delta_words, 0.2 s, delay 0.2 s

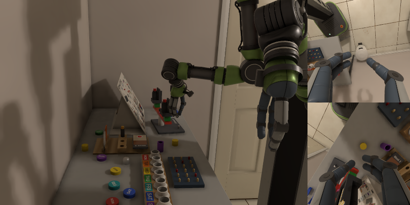R 124 420 1256, 0 100 1, -66 1 -76, 16, tips 0 -17 145, 12 16 146, -12 16 146. L 236 212 499, 0 100 0, -17 0 -98, 36, tips 0 27 146, 12 -26 147, -12 -26 147. Base. Camera 578, 1 28 96, 100 -2 0

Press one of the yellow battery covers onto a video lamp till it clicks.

R left 1 down 79 near 19 tipnear 1 cw 2 close 1t500500500i500500500m500500500 L right 0 close 1t500499500i500500500m500500500 B500500500
